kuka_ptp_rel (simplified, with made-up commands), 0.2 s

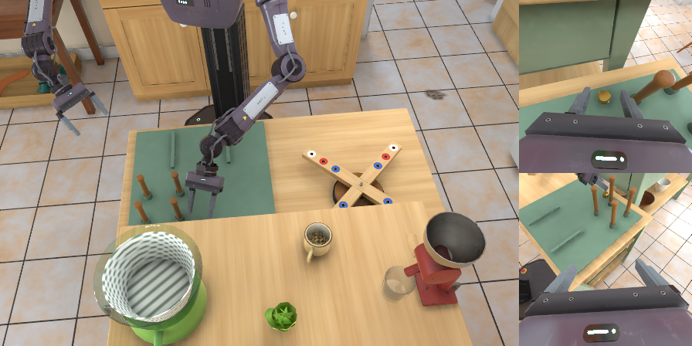R joints 81 76 -97 98 -40 25 -131, 528 -273 189, 31 64 -71, 92 -38 6, 110. L joints 42 26 -56 68 -13 -40 -113, 720 151 73, 74 -3 -67, -4 -100 0, 56. Torso joints 692. Camera 1347 530 1268, -55 -16 -82, -23 97 -3

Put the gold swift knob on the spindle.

L: PTP_REL {A1 0.14, A2 -0.45, A3 -0.35, A4 -1.05, A5 0.42, A6 0.55, A7 -0.20}
